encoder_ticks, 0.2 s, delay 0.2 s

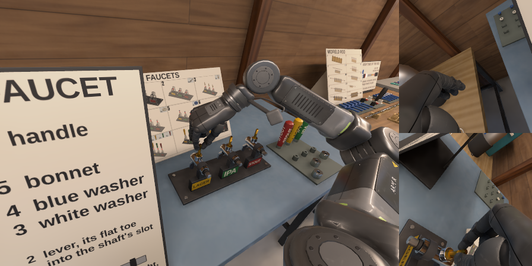R joints 77 94 -44 120 120 -74 -42, 366 -341 150, 20 -5 -98, 38 93 3, 0, tips 15 38 125, 16 56 126, 6 44 65, -10 42 58, -22 41 53. L joints 112 69 -49 132 97 -109 61, 341 268 237, 0 0 -100, -100 0 0, 96, tips 15 12 123, 21 -106 124, 4 -106 125, -13 -107 122, -28 -104 102. Torso joints 199. Base. Head -45 29. Camera 128 -65 442, 55 -61 -57, -69 -71 10
2925,3121,1548,3412,3418,1209,1569,0,15,38,125,16,56,126,6,44,65,-10,42,58,-22,41,53,3318,2834,1491,3550,3148,802,2746,96,15,12,123,21,-106,124,4,-106,125,-13,-107,122,-28,-104,102,199,0,0,2048,1541,2377

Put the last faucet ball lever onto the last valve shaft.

2918,3134,1542,3426,3404,1234,1593,0,16,47,122,17,46,123,6,44,65,-11,42,57,-21,41,53,3318,2834,1491,3550,3148,802,2746,96,15,12,123,21,-106,124,4,-106,125,-13,-107,122,-28,-104,102,199,0,0,2048,1542,2376
